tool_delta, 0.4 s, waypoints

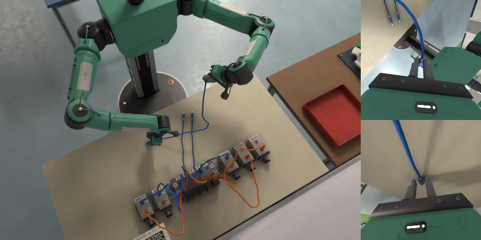R -162 1362 513, -35 94 -4, 11 0 -99, 24. L 114 1047 692, -58 73 36, -72 -66 20, 13. Base. Camera 1389, 0 91 42, 100 1 0

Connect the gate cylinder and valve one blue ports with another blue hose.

R503500508500501500500 L500499500500500500487 B500500500
